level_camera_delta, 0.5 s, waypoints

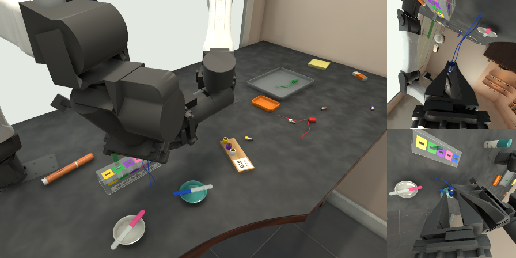R -106 300 337, 24 86 45, 24 -50 83, 23. L -92 326 354, -82 20 -54, 57 24 -78, 13. Camera 447, 0 61 79, 100 0 0

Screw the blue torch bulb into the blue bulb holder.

R500501499472395445500 L500500500500500500490
